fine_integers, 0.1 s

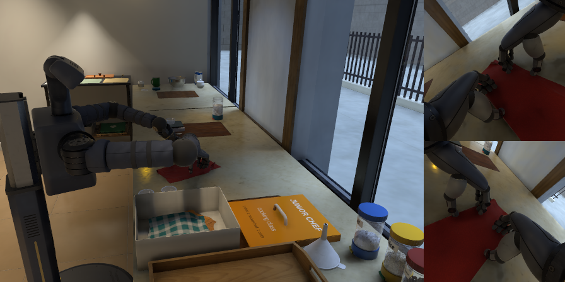R 591 -5 31, -4 17 -98, 87 49 5, 51, tips 15 14 124, 21 80 125, 4 80 126, -13 81 121, -28 83 110. L 580 94 31, -1 -18 -98, -96 28 -4, 52, tips 15 -13 124, 22 -80 126, 4 -80 126, -13 -80 122, -28 -83 109. Base. Camera -43 -1274 707, 46 81 -35, 87 -49 1
59139,-480,3131,-15100,-26054,-1908,5145,1465,1355,12447,2102,8015,12519,378,7986,12552,-1296,8079,12136,-2763,8253,10958,58009,9401,3128,18066,-24180,2160,5193,1515,-1330,12434,2150,-8013,12557,359,-8033,12551,-1278,-8033,12168,-2773,-8272,10926,0,0,0

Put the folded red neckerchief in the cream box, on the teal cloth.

59156,-476,2513,-15104,-26053,-1921,5173,1475,1366,12446,2095,7963,12522,381,7998,12552,-1291,8062,12139,-2754,8215,10955,58028,9402,2510,18069,-24181,2189,5230,1506,-1308,12432,2143,-7965,12559,364,-7984,12550,-1274,-8008,12170,-2763,-8204,10921,0,0,-1
